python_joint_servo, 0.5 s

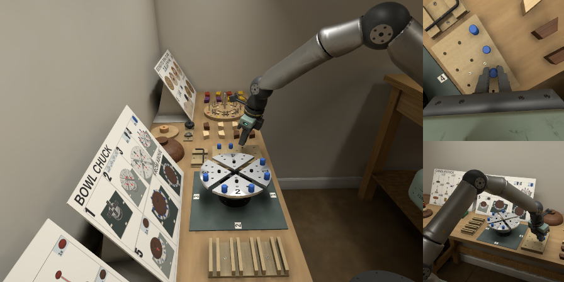R joints 19 48 -18 85 24 36 -19, 606 -330 54, 23 -12 -97, -47 -88 0, 15. Torso joints 497. Base. Camera 715 541 556, 1 -87 -50, -100 0 -2
arm.servo_j([0.324, 0.833, -0.318, 1.482, 0.418, 0.624, -0.337])
arm.gripper.move(0.015)
torso.move(0.497)
base.move(0.000, 0.000, 0.000)

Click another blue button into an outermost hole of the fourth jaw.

arm.servo_j([0.145, 0.653, -0.333, 1.623, 0.359, 0.655, -0.297])
arm.gripper.move(0.000)
